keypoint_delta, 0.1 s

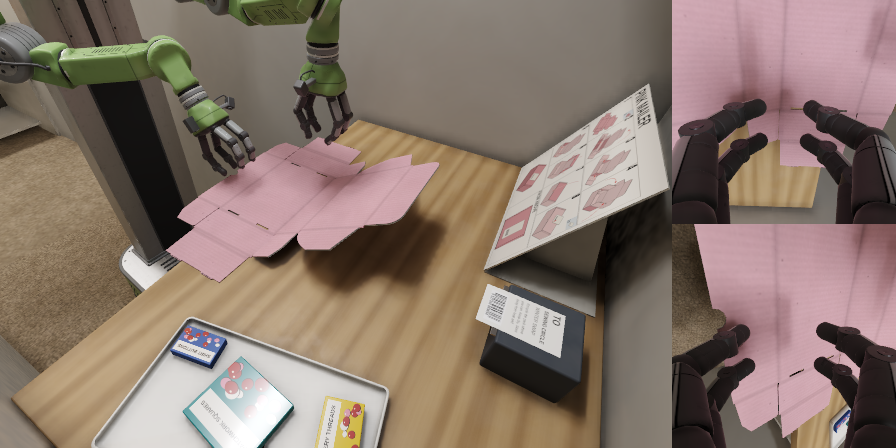R -225 458 699, 49 83 -28, 72 -56 -41, 60, tips 19 -38 147, 18 38 147, -18 38 146, -18 -38 146. L -19 366 687, 0 100 0, -87 0 50, 33, tips 18 25 147, 18 -24 146, -18 -24 146, -18 24 147. Base. Camera 1318, 2 68 73, 100 -3 0

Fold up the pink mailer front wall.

R500499501503498497496503501t500501500i500499500m500499500r500500500 L500499501499501500499501500t500500500i500500500m500500500r500501500 B471498488
